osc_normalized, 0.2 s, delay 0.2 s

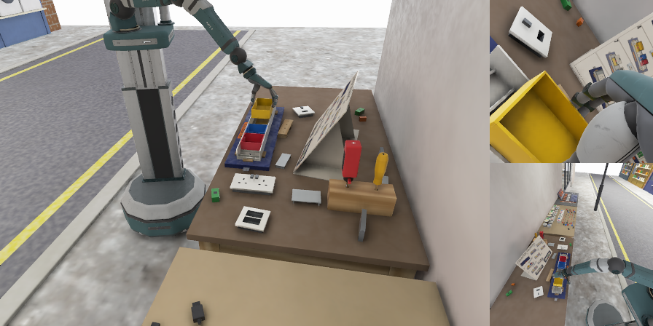R 395 635 99, 18 -5 -98, 25 97 0, 79, tips 16 0 125, 23 94 126, 6 94 126. Base. Camera 1803 483 688, -84 3 -54, 6 100 -3

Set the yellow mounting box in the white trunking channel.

[0.003, -0.001, -0.065, 0.000, 0.000, 0.000, -0.34, 0.000, 0.000, 0.000, 0.000, 0.000, 0.000, 0.000, 0.000, 0.000, 0.000, 0.000, 0.000]
